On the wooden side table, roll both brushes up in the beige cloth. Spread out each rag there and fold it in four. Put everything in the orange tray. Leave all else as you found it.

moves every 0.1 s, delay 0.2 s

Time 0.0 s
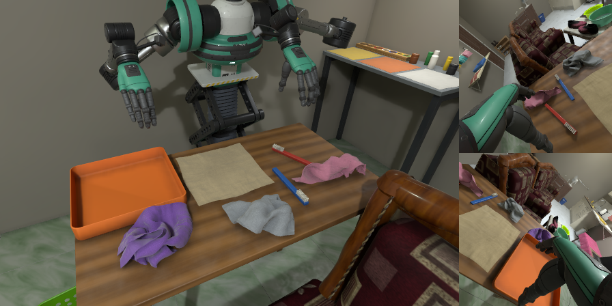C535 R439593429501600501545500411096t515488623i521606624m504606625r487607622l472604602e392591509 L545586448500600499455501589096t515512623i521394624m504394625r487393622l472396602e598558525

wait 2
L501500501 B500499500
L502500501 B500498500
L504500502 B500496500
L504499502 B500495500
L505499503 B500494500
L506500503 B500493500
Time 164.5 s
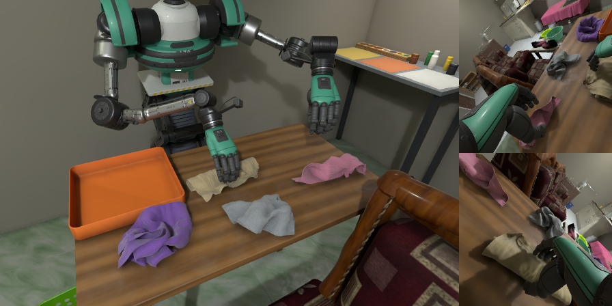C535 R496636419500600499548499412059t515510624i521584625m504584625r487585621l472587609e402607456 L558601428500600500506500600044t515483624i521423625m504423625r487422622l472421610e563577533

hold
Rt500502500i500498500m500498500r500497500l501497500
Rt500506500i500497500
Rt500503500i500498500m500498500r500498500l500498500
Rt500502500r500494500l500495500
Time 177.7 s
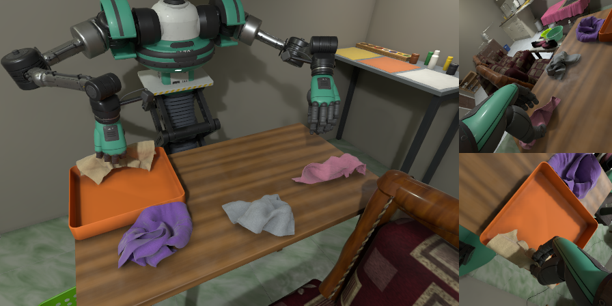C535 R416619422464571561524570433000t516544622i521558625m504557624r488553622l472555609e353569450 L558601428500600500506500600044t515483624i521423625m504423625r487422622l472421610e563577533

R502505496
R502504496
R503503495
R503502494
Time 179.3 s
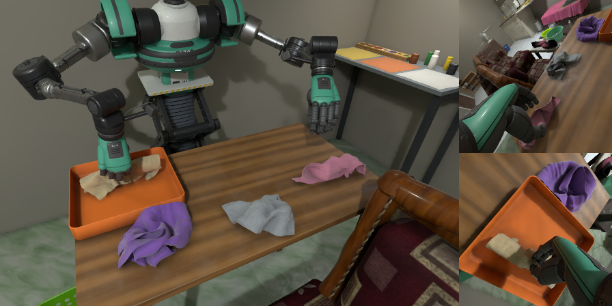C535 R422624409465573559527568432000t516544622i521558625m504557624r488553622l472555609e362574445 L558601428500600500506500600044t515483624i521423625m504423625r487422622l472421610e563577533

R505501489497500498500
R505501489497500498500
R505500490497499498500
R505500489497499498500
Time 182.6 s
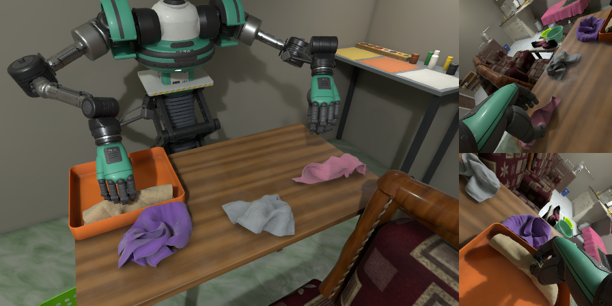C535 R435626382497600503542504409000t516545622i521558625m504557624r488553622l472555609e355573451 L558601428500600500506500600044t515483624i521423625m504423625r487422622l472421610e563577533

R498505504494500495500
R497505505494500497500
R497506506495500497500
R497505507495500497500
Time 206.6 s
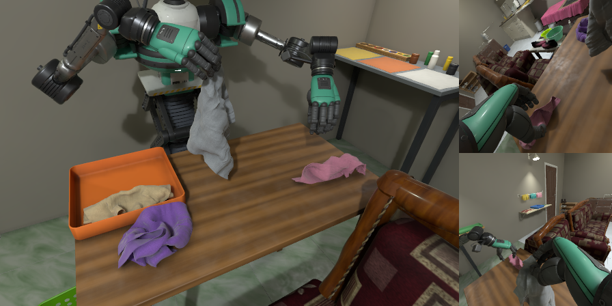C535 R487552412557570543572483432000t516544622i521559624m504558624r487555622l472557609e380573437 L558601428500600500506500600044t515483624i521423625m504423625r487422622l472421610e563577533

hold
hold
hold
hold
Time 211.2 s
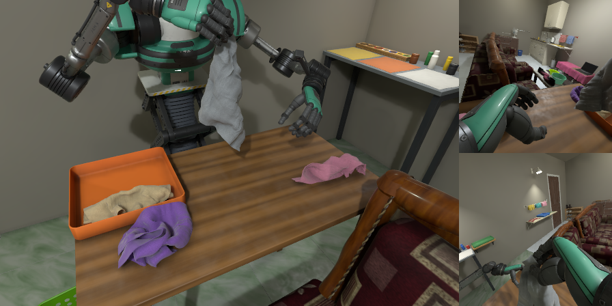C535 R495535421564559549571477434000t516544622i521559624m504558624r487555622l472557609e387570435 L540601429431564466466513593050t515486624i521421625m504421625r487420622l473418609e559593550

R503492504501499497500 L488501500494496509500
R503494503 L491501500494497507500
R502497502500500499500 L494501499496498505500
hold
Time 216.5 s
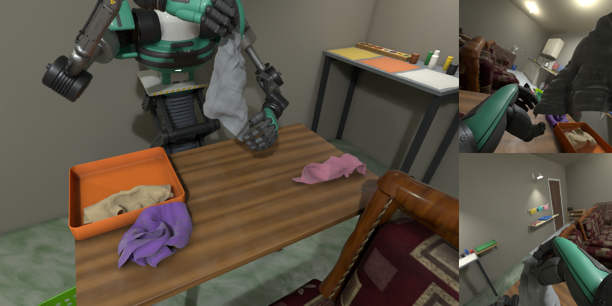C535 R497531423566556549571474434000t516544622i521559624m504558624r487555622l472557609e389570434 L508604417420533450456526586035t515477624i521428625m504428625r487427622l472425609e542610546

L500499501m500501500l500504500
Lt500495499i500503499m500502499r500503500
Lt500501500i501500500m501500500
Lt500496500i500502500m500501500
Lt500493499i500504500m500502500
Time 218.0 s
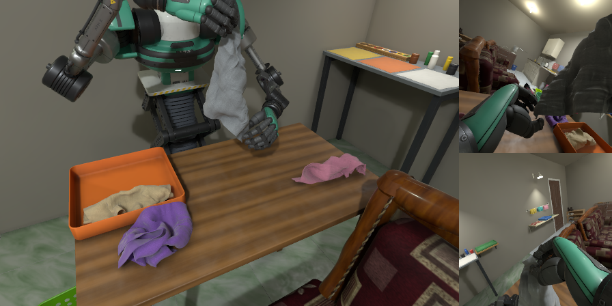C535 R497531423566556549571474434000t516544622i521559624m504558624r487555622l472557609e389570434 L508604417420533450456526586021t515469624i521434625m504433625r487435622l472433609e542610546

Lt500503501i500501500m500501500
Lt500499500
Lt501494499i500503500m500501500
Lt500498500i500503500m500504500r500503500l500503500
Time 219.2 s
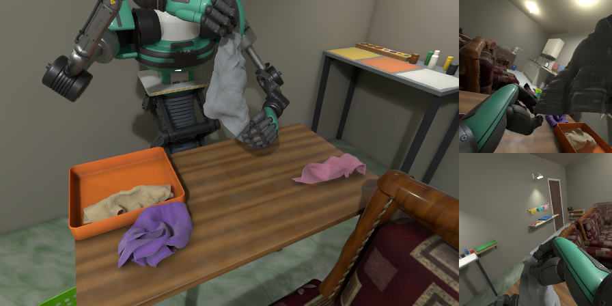C535 R497531423566556549571474434000t516544622i521559624m504558624r487555622l472557609e389570434 L508604417420533450456526586009t515465624i521441625m504440625r487442622l472440609e542610546

Lt501490497i500504499m500502499r500503500l500503500
Lt501487496i500506498
hold
Lm500502500r500501500l500501500
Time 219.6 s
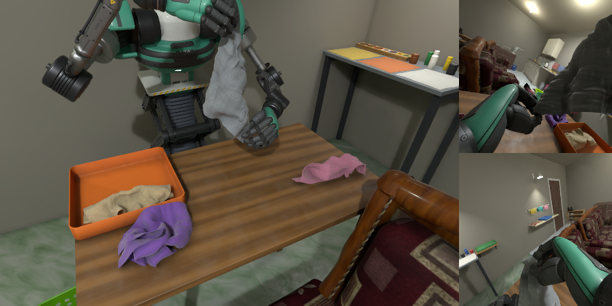C535 R497531423566556549571474434000t516544622i521559624m504558624r487555622l472557609e389570434 L508604417420533450456526586000t515458622i521444625m504442624r487445622l472443609e542610546

hold
hold
Li499505499r500501500
Ll500501500
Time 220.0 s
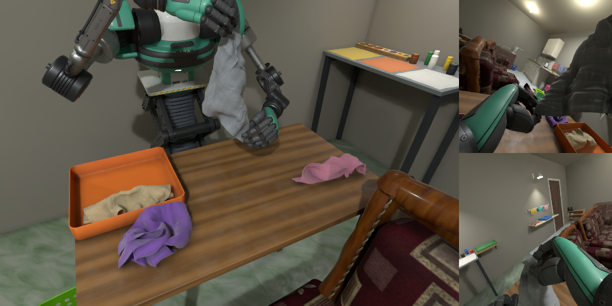C535 R497531423566556549571474434000t516544622i521559624m504558624r487555622l472557609e389570434 L508604417420533450456526586000t515457622i521443625m504443625r487446622l472444609e542610546

hold
Lt501493498i500505498
Lm500502499
Lr500501500
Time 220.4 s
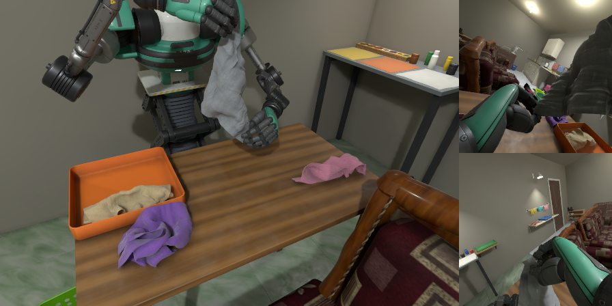C535 R497531423566556549571474434000t516544622i521559624m504558624r487555622l472557609e389570434 L508604417420533450456526586000t515457622i521444625m504443625r487446622l472445609e542610546

Li500506498
hold
hold
hold
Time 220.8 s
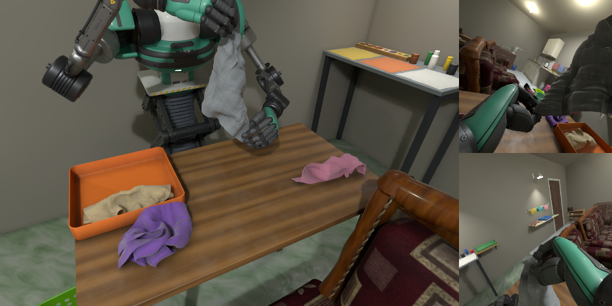C535 R497531423566556549571474434000t516544622i521559624m504558624r487555622l472557609e389570434 L508604417420533450456526586000t516457622i521443625m504444624r487447622l472445609e542610546

Ll500501500
L499499500
hold
hold
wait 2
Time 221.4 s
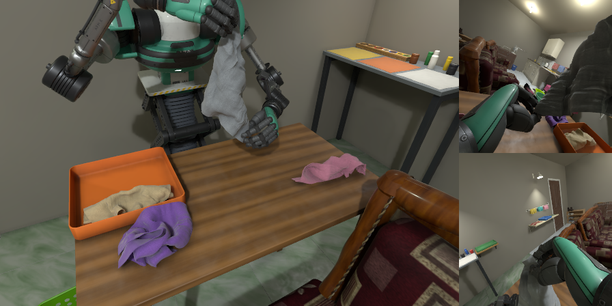C535 R497531423566556549571474434000t516544622i521559624m504558624r487555622l472557609e389570434 L508604417420533450456526586000t516457623i521443625m504444624r487447622l472446609e542610546

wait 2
R495501498 L506496504500500499500
R490502495500501499500 L513492508501499498500
R486504492e485502503 L518487511501499497500
R485506491500502500500 L520485512502499497500
R484508489500502500500 L521483513502500497500
R483509489500502500500 L522481513502499497500
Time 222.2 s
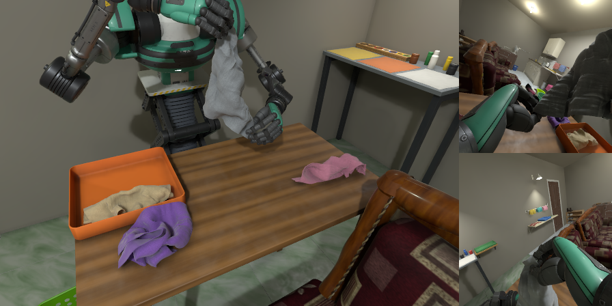C535 R493532421568555549570474433000t516544622i521559624m504558624r487555622l472557609e384571435 L513600420422536449456526586000t516457623i521443625m504444624r487447622l472446609e546607549

R483510489500503500500 L522479514502499496500
R484510490500503500500 L521478514502499496500
R485510491500503500500 L520478513502499496500
R487511491500503500500 L518478512
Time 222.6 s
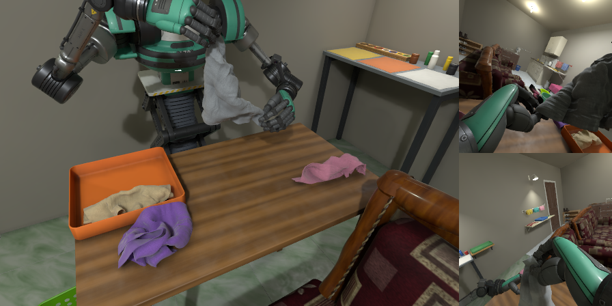C535 R486537416569555546567474430000t516544622i521559624m504558624r487555622l472557609e378573438 L523593426425542449456526586000t516457623i521443625m504444624r487447622l472446609e552601554

R488513491500504500500 L517476512501500497500
R490515492500504500500 L515474512502500496500
R491517493500504500500 L514472512502501496500
R491519493500505500500 L514469511502501497500
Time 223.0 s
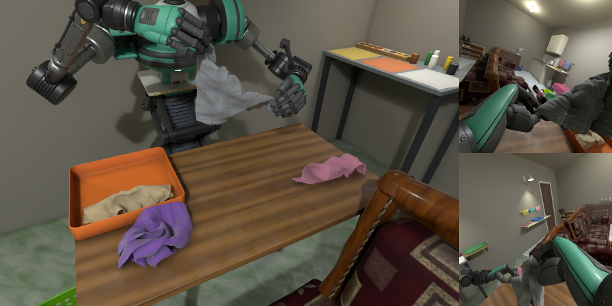C535 R481541412572555542563474427000t516544622i521559624m504558624r487555622l472557609e372576441 L530584431427546449457526586000t516457623i521443625m504444624r487447622l472446609e557595557

R491521494500506500500 L513468511501502497500
R491522494500506500500 L513467511501502496500
R493521495500505500500 L511469511501503496500
R494520495500505500500 L510471510502503497500
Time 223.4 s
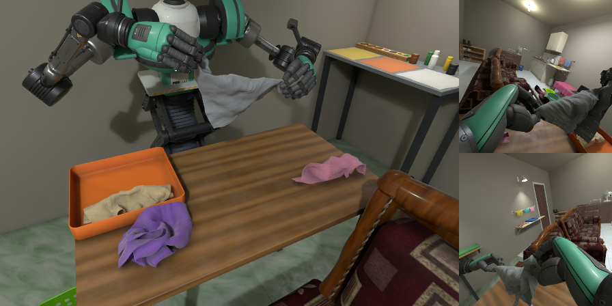C535 R478549409575555537558474423000t516544622i521559624m504558624r487555622l472557609e365578445 L536572435429551452459526588000t516457622i521443625m504444624r487447622l472446609e561589558

R495518496500505501500 L508475508501502498500
R496514497500504500500 L506479507501502498500
R498508499500502500500 L503488504
hold
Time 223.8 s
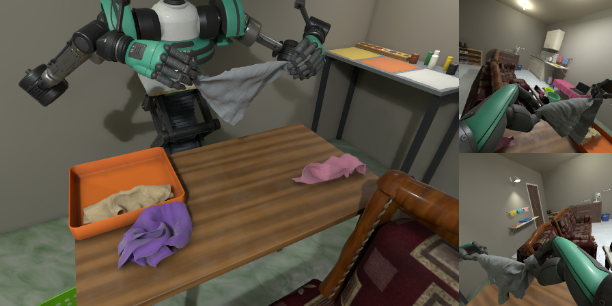C535 R475557407577555532552474419000t516544622i521559624m504558624r487555622l472557609e361580449 L539561439429555455463526589000t516457622i521443625m504444624r487447622l472446609e564584556

hold
hold
hold
hold
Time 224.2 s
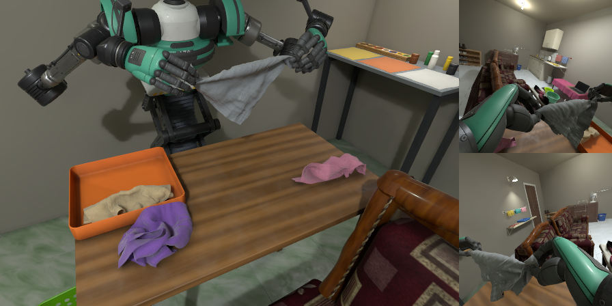C535 R475559407577555531551474418000t516544622i521559624m504558624r487555622l472557609e360580449 L540559440429555456464526590000t516457622i521443625m504444624r487447622l472446609e564583556

hold
hold
hold
hold
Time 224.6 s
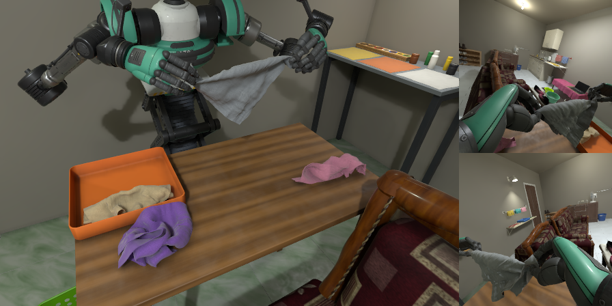C535 R475559407577555531551474418000t516544622i521559624m504558624r487555622l472557609e360580449 L540559440429555456464526590000t516457622i521443625m504444624r487447622l472446609e564583556

hold
hold
hold
hold
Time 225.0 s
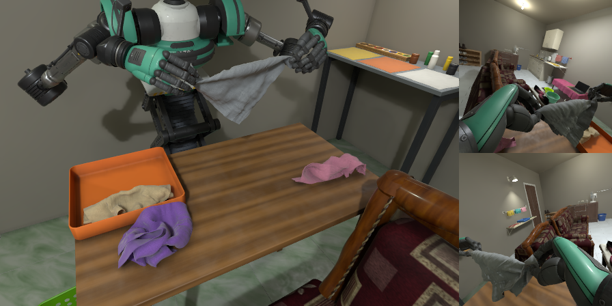C535 R475559407577555531551474418000t516544622i521559624m504558624r487555622l472557609e360580449 L540559440429555456464526590000t516457622i521443625m504444624r487447622l472446609e564583556

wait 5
Rt500503499i500496499m500499500r500501500l500501500
Rt500496501i500499500m500501500r500504500l500504500
Rt499490502i500502501m500503501r500506500l500506500
Rt499489502i500503501r500506500l500506500
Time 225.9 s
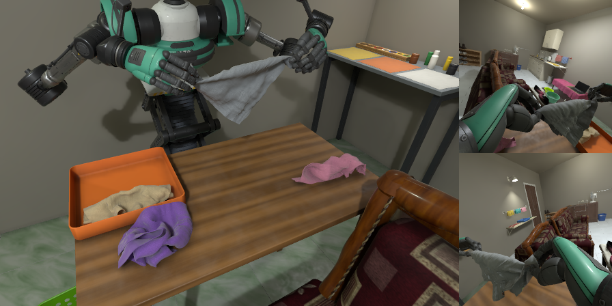C535 R475559407577555531551474418000t516543622i521558624m504559625r487555622l472557609e360580449 L540559440429555456464526590000t516457622i521443625m504444624r487447622l472446609e564583556

hold
Rt500497501
Rt500494500i500506500m500506500r500506500l500506500
Rt500493500i500507500m500507500r500507500l500507500
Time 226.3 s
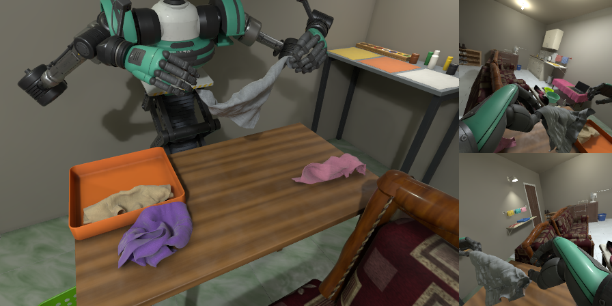C535 R475559407577555531551474418013t515533624i521561625m504561625r487562622l472564609e360580449 L540559440429555456464526590000t516457622i521443625m504444624r487447622l472446609e564583556

hold
hold
hold
hold
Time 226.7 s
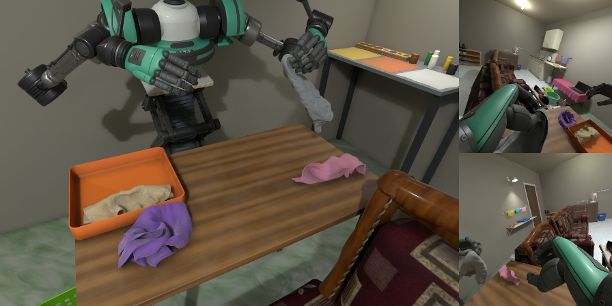C535 R475559407577555531551474418026t514526624i521567625m504567625r487568622l472570609e360580449 L540559440429555456464526590000t516457622i521443625m504444624r487447622l472446609e564583556

Rt501494500i500506500m500506500r500506500l500506500
Rt501493500i500507500m500507500r500507500l500507500
Ri500506500
Rt500497500
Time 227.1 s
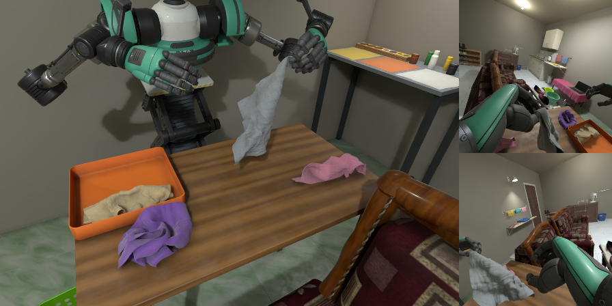C535 R475559407577555531551474418030t515524624i521569625m504569625r487570622l472572609e360580449 L540559440429555456464526590000t516457622i521443625m504444624r487447622l472446609e564583556

hold
hold
hold
hold
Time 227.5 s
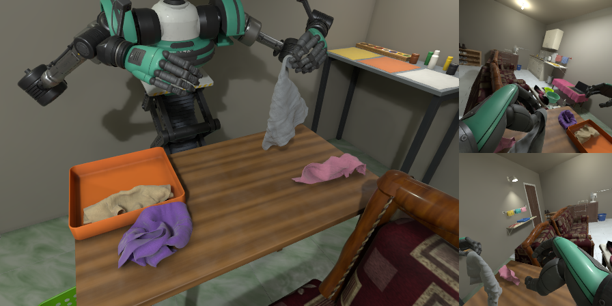C535 R475559407577555531551474418041t515519624i521575625m504575625r487576622l472578609e360580449 L540559440429555456464526590000t516457622i521443625m504444624r487447622l472446609e564583556

hold
R491504495501500499500t500498500i500502500m500502500r500502500l500502500 L499494499501499498500
R483510491502500498500 L497489497502499496500
R480515489502499497500t500496500i500504500m500504500r500504500l500504500 L494486496502498494500
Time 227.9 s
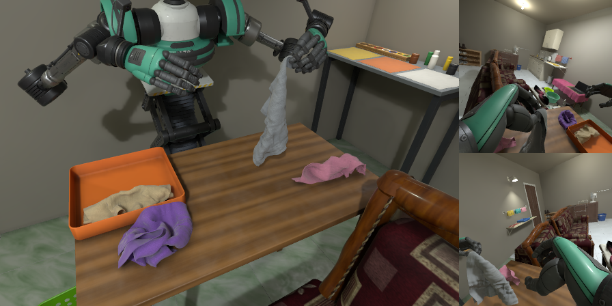C535 R475559407577555531551474418041t515519624i521575625m504575625r487576622l472578609e360580450 L540559440429555456464526590000t516457622i521443625m504444624r487447622l472446609e564583556

R484518491502499497500 L493486495502498494500
R492521495502499497500r500502500 L492487495502498494500
R501524500503500497500 L491489495502498495500
R507528503503501497500 L490491494502498495500
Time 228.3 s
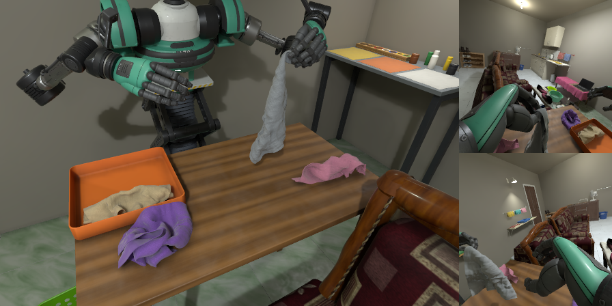C535 R468565403579551533551474418049t515515624i521579625m504579626r487580622l472582609e356583454 L538554438435562456464526590000t516457622i521443625m504444624r487447622l472446609e566579551

R510531504503501497500e501512508 L488491494502499495500
R512533505504501497500 L487491493502499494500
R514533506504502497500 L486492493502499494500
R516533507504502497500 L487493493502498495500
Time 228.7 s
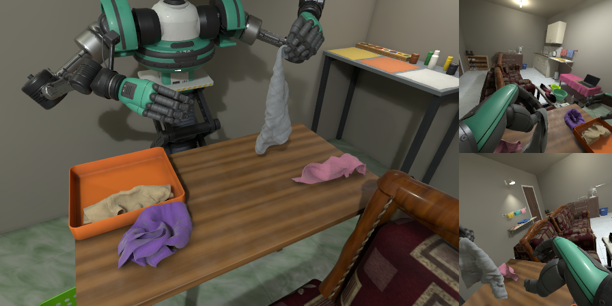C535 R471576404582546534549475416050t515515624i521579625m504579626r487580622l472582609e356588457 L534550436441568456464526590000t516457622i521443625m504444624r487447622l472446609e566576545

R517530508503502497500 L488493494502498496500
R516527508503502498500 L490495495501499497500
R514522507502502499500 L491497495501500498500
R509513504
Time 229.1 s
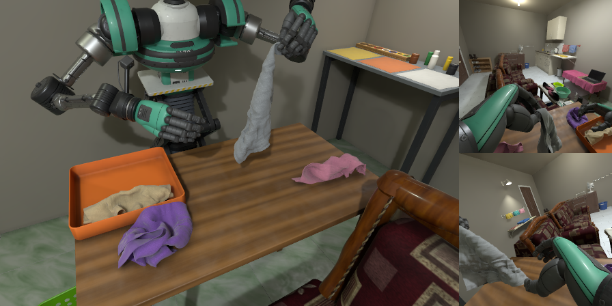C535 R477589407585541534546478414050t515515624i521579625m504579626r487580622l472582609e359595460 L529547433447573457463526589000t516457622i521443625m504444624r487447622l472446609e566573538

L498498499
hold
hold
hold
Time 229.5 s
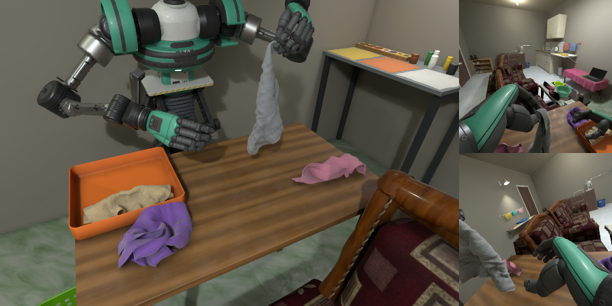C535 R481594408585540534545479413050t515515624i521579625m504579626r487580622l472582609e361596461 L527547432447574458464526590000t516457622i521443625m504444624r487447622l472446609e566573537

hold
hold
hold
hold
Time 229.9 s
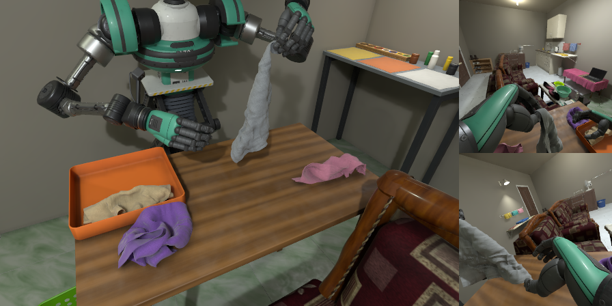C535 R480594408585540534545479413050t515515624i521579625m504579626r487580622l472582609e361596461 L527547432447574458464526590000t516457622i521443625m504444624r487447622l472446609e566573537

hold
hold
hold
hold
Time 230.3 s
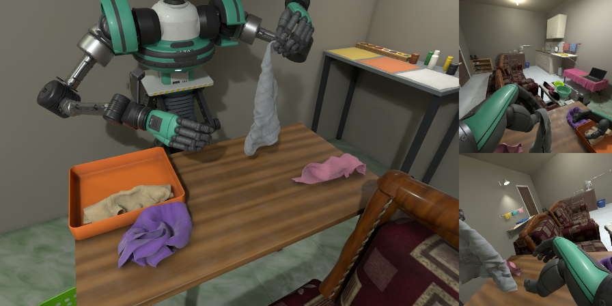C535 R480594408585540534545479413050t515515624i521579625m504579626r487580622l472582609e361596461 L527547432447574458464526590000t516457622i521443625m504444624r487447622l472446609e566573537

hold
hold
hold
hold
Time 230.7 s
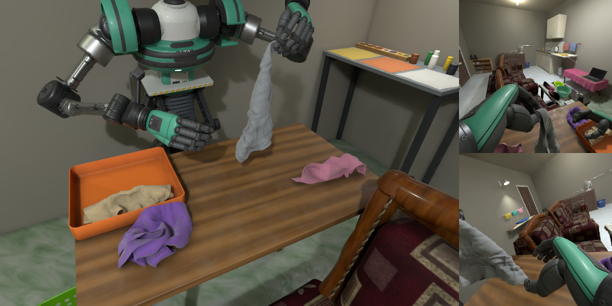C535 R480594408585540534545479413050t515515624i521579625m504579626r487580622l472582609e361596461 L527547432447574458464526590000t516457622i521443625m504444624r487447622l472446609e566573537

hold
hold
hold
hold
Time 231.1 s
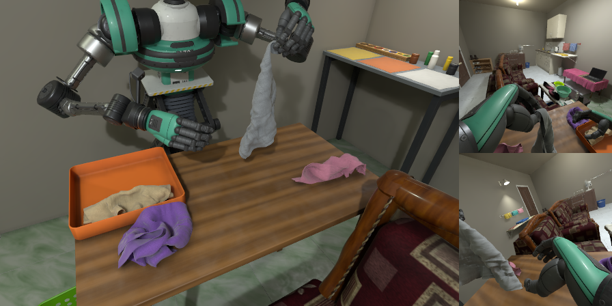C535 R480594408585540534545479413050t515515624i521579625m504579626r487580622l472582609e361596461 L527547432447574458464526590000t516457622i521443625m504444624r487447622l472446609e566573537

hold
hold
hold
hold
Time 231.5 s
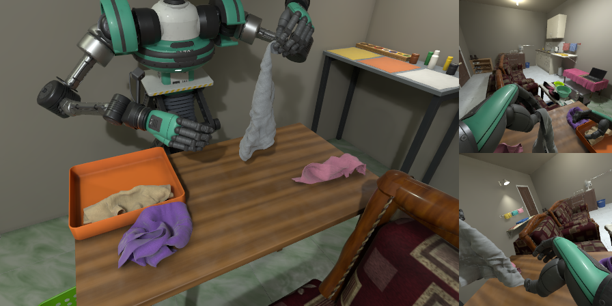C535 R480594408585540534545479413050t515515624i521579625m504579626r487580622l472582609e361596461 L527547432447574458464526590000t516457622i521443625m504444624r487447622l472446609e566573537

hold
hold
hold
hold
